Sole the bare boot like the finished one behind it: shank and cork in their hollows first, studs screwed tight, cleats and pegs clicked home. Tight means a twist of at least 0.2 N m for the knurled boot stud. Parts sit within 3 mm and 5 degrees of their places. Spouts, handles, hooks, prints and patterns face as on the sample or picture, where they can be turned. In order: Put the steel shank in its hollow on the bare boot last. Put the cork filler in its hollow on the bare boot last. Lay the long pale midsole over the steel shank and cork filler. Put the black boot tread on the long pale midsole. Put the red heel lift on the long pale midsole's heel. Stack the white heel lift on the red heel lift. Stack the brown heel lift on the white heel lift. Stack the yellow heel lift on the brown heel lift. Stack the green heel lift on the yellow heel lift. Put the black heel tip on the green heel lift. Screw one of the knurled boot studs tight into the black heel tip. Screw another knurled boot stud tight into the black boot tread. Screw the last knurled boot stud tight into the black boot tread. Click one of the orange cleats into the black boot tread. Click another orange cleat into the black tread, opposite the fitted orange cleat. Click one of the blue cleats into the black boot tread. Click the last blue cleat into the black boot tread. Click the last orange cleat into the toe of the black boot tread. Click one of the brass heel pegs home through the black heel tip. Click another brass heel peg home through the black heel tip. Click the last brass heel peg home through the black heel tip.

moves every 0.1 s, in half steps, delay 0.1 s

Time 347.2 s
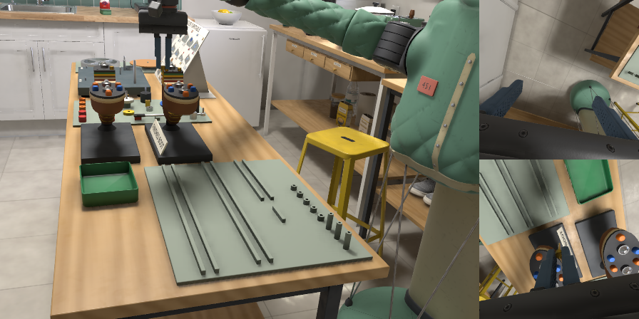C522 R454557536500600500401500484010e501513652 L600537366500600500456500590110e726495376

R402482587
R405482584501502501500
R407482585499504501500e502500504
R405482587
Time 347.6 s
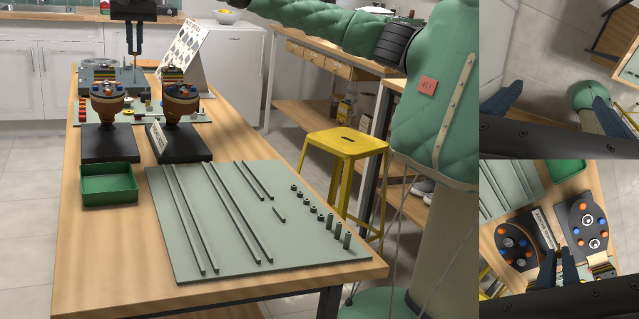C522 R431553556501600500401501487010e504515658 L600537366500600500456500590110e726496376

R407484585500504503500
R412500579
R419516572501502501500
R435528557500502500500
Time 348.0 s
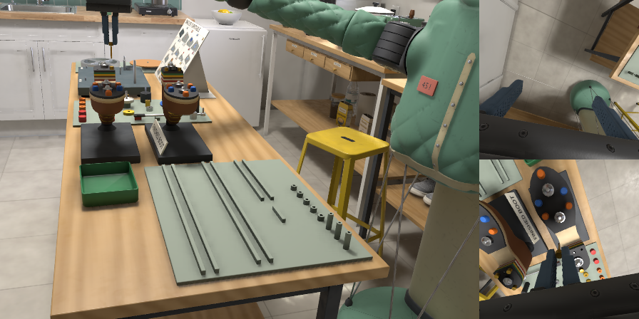C522 R414552570500600500401500489010e504515659 L601537366500600500456500590110e727496376

R453530541
R471522528e491504483
R484512518e492502485
R495502509
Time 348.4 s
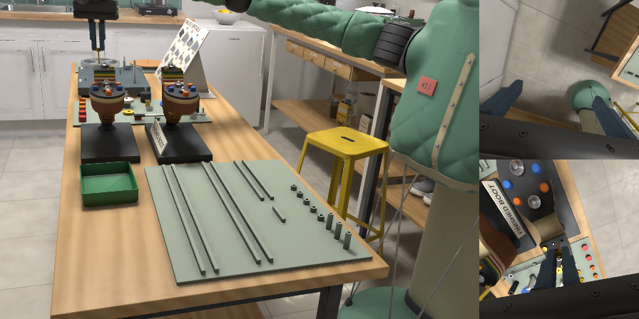C522 R405558579500600500401500489010e503518658 L600537366500600500456500590110e727496376

hold
hold
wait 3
R503496500
hold
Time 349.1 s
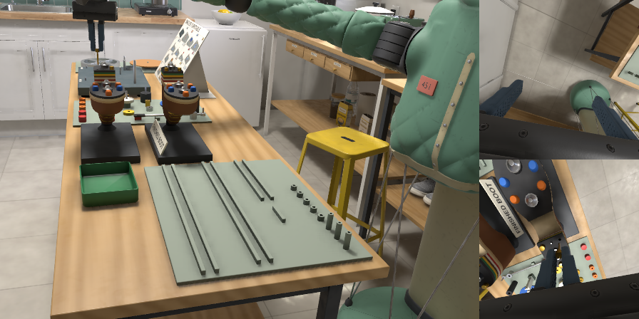C522 R404558579500600500401500489010e503518658 L600537366500600500456500590110e727496376

R503498500
hold
hold
hold
R501498501501500501500
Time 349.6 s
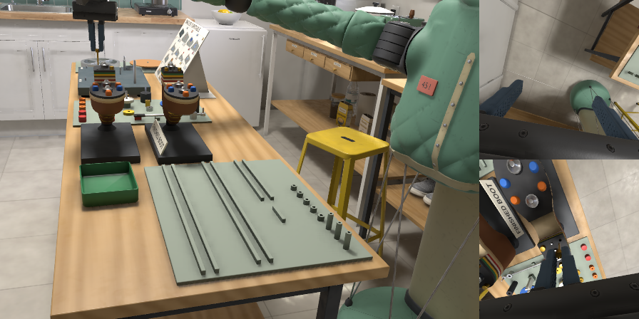C522 R404558579500600500401500489010e503518658 L600537366500600500456500590110e727496376

R499500501
R500504500
R500510500
R501514501
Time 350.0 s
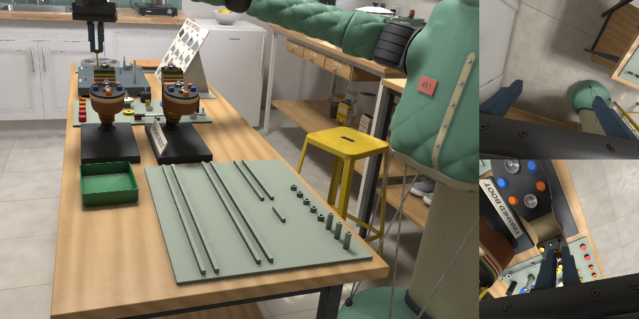C522 R404560578499600501401500489010e502519658 L600537366500600500456500590110e727496376

R501514501
R501514501
R501514501
R503516503
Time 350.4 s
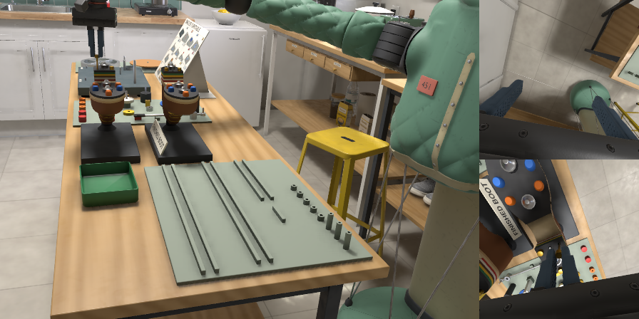C522 R404563578499600500401499489010e502520658 L600537366500600500456500590110e727496376

R503518503
R502516504
R500514503
R500514503
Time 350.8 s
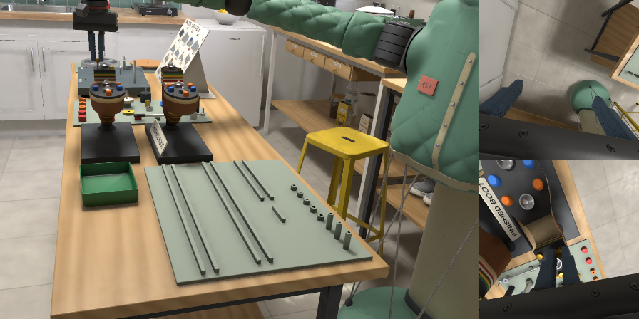C522 R404566578499600500401499489010e502521659 L601537366500600500456500590110e727496376

hold
hold
hold
R500504503501500501510
R500504503500500500508
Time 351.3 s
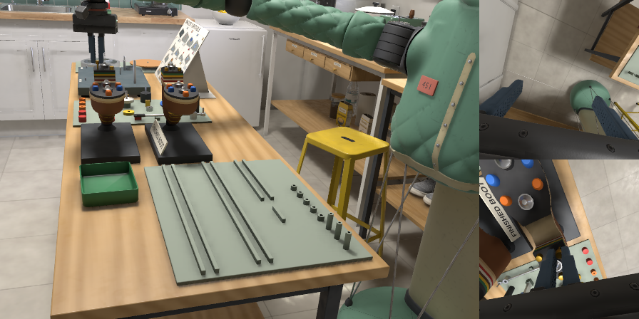C522 R404567578500600501401500489010e502521658 L601537366500600500456500590110e726495376

hold
hold
R503494503
R503486503
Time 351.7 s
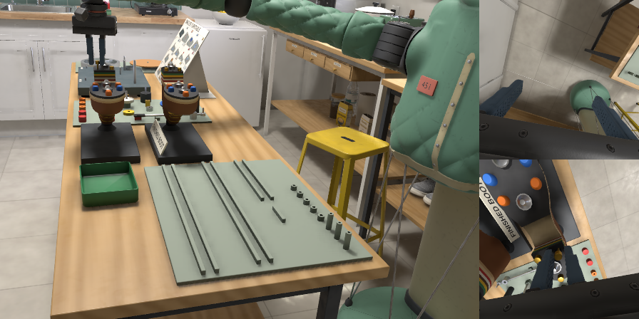C522 R403568578500600501401500489018e502522658 L600537366500600500456500590110e726495376

R503482503
R501480501
R501484501
R501488501
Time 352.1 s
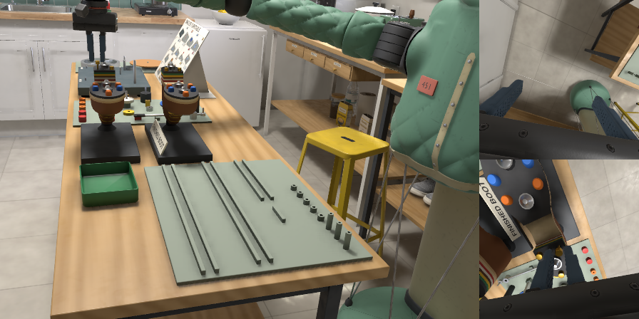C522 R404565578500600501401500489018e502521658 L600537366500600500456500590110e727496376

hold
R501496501500500500482
hold
hold
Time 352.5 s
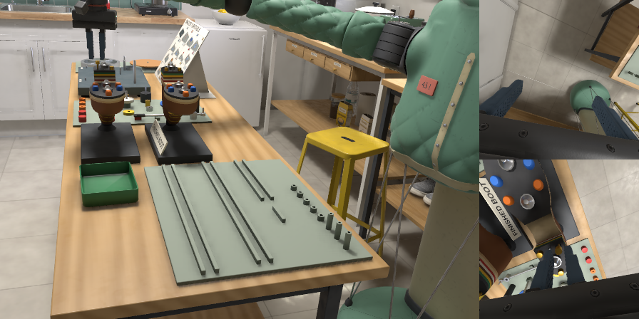C522 R404564578500600501401500489018e502521658 L600537366500600500456500590110e727496376

hold
hold
R503506503
R503514503
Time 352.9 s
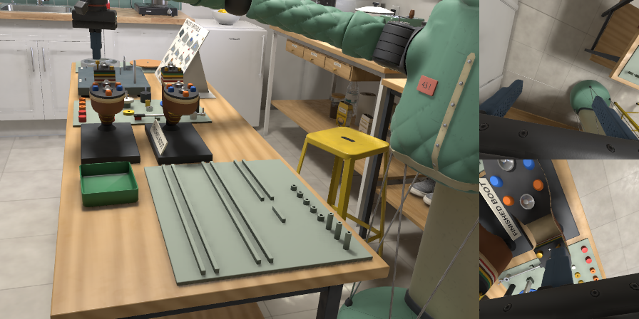C522 R404564578500600501401500489000e502521658 L600537366500600500456500590110e727496376

R501522501
R501526501
R500536503
R499546504499500499500
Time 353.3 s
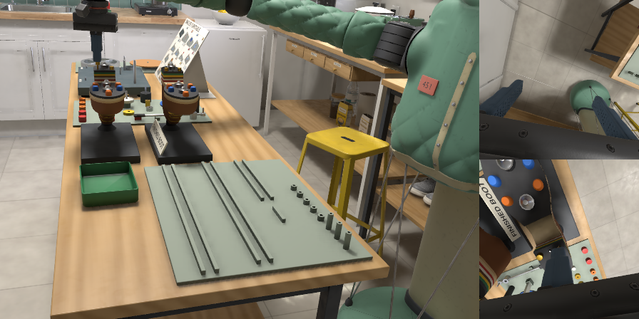C522 R404566578499600501401499489000e502522658 L601537366500600500456500590110e726495376

R499552504
R500540503
hold
hold
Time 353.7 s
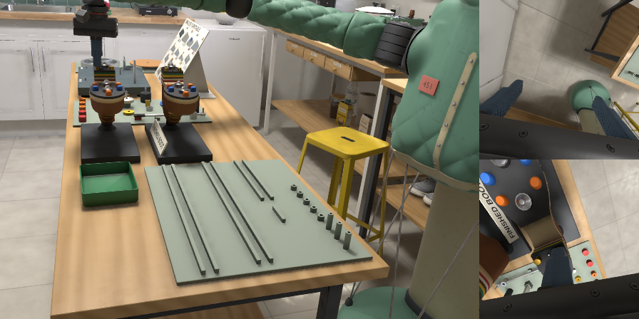C522 R404569578499600500401499489000e502523658 L601537366500600500456500590110e726495376

hold
hold
R501524501e497500492
R501510501e497496492
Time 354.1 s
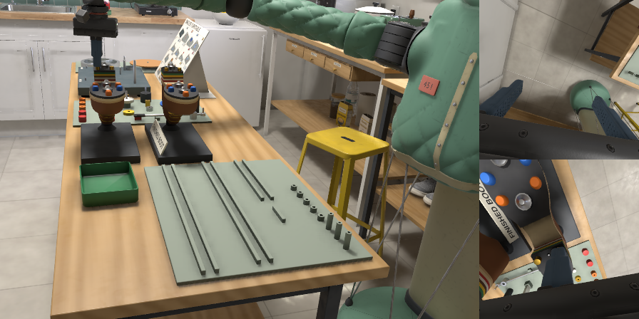C522 R404569578499600500401499489000e502523658 L601537366500600500456500590110e726495376

R501486501
R501460501499500499540 L503494503
R509436503499500501540
R520422505499500501540
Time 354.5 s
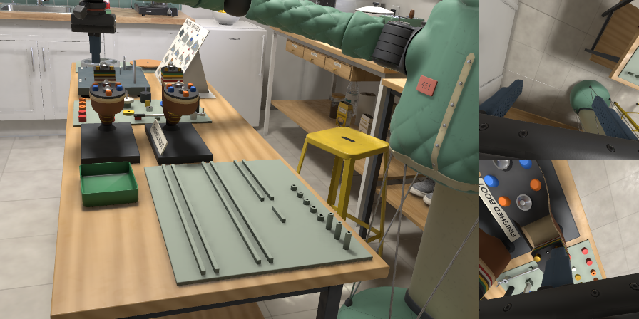C522 R403565578500600500401500489000e502521658 L600537365500600500456500590110e726495376

R534414507500500500540
R543412507500500500540
R544414506500500500540
R544418506500500500540e510470504
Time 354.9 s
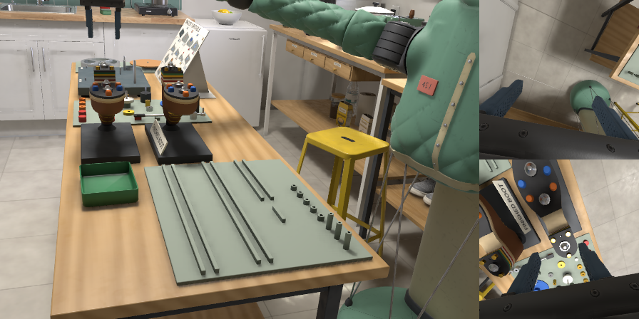C522 R411545579499600500401499489080e505514662 L601537366500600500456500590110e727496376

R540430504500500500530e508470500
R533440506
R523458505
R514476502
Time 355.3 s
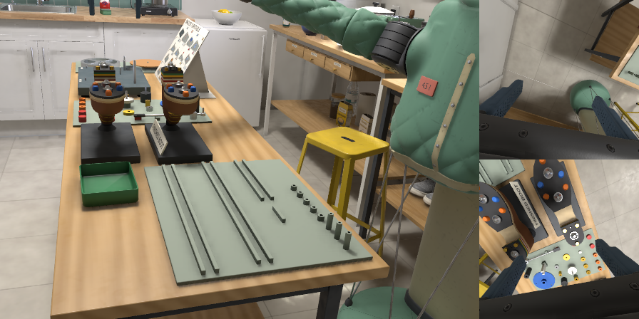C522 R418533580499600500401499489110e508510664 L601537366500600500456500590110e727496376

R507490501
R503496503
hold
hold
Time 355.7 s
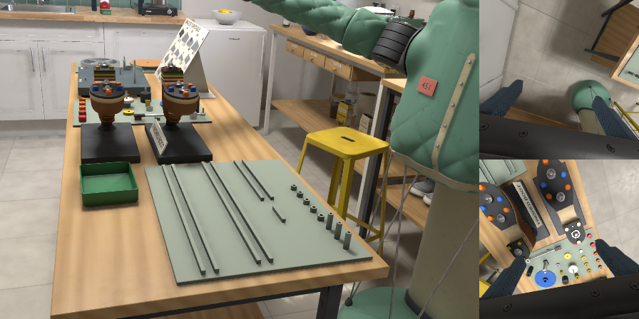C522 R419532580499600500401499489110e508509664 L600537366500600500456500590110e726496376

hold
hold
hold
hold
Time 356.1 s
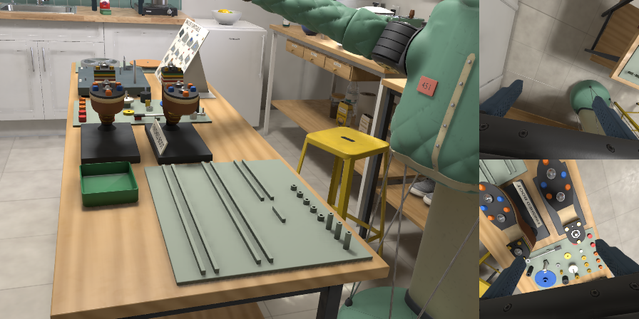C522 R419532580499600500401499489110e508509664 L601537366500600500456500590110e727496376

hold
hold
hold
hold
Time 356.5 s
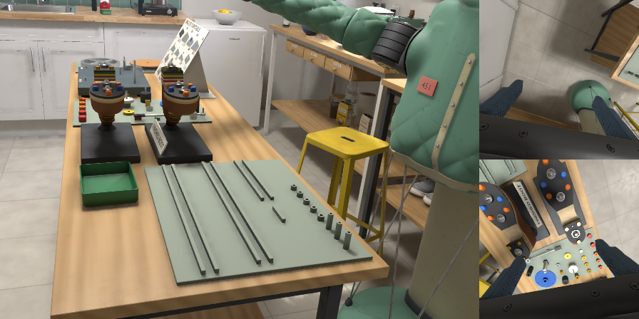C522 R419532580499600500401499489110e508509664 L601537366500600500456500590110e727496376

done
